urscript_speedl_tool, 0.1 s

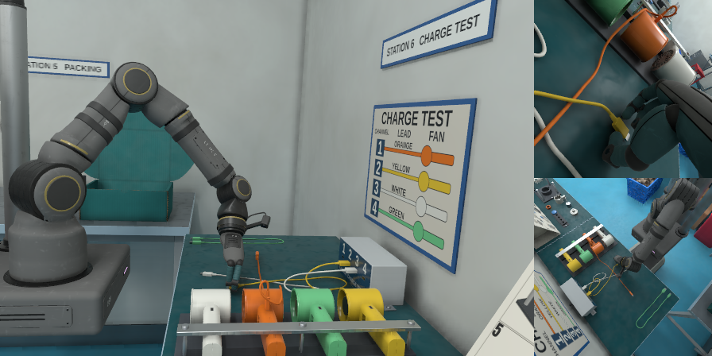R -49 355 827, 1 100 0, 3 0 -100, 12, tips 14 23 91, 14 57 92, 6 37 62. Base. Camera 356, 1 14 99, 100 -5 0

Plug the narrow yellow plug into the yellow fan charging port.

speedl(in_tool([0.004, -0.001, -0.049, 0.00, 0.00, 0.00]), a=5)
rq_move(218)
set_thumb([0.000, 0.000, 0.000])
set_index([0.000, 0.000, 0.000])
set_middle([0.000, 0.000, 0.000])
set_base([0.000, 0.000, 0.00])
